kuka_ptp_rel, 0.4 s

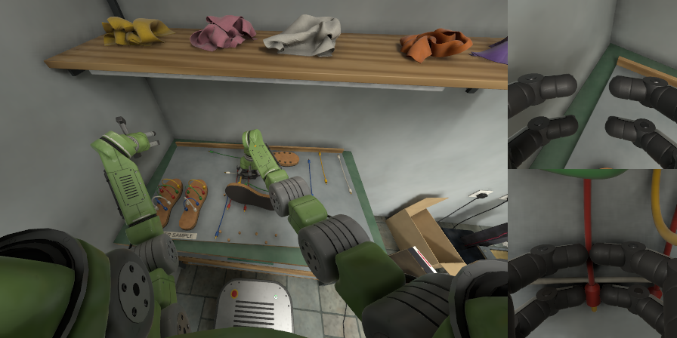R joints -24 53 2 33 153 104 76, 627 69 11, -1 10 -99, -8 99 10, 1, tips 18 -10 131, 18 6 132, -18 13 131, -18 -13 130. L joints 32 -20 82 60 163 81 -119, 594 488 261, 74 35 -57, 43 -90 0, 22, tips 18 19 130, 18 -19 130, -18 -19 131, -18 18 130. Torso joints 709. Base. Camera 108 6 729, 62 4 -78, 6 -100 0

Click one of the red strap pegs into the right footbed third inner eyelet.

R: PTP_REL {A1 0.00, A2 -0.24, A3 0.20, A4 0.23, A5 -0.10, A6 0.21, A7 -0.08}
R: GRIP(0.0)
R: SET_thumb({thumb_x 0.0, thumb_y 21.1, thumb_z -19.7})
R: SET_index({index_x 0.0, index_y -28.6, index_z -34.0})
R: SET_middle({middle_x 0.0, middle_y -34.2, middle_z -29.0})
R: SET_ring({ring_x 0.0, ring_y 33.8, ring_z -29.6})
L: PTP_REL {A1 0.02, A2 -0.11, A3 0.06, A4 0.10, A5 0.00, A6 0.04, A7 -0.02}
L: GRIP(22.2)
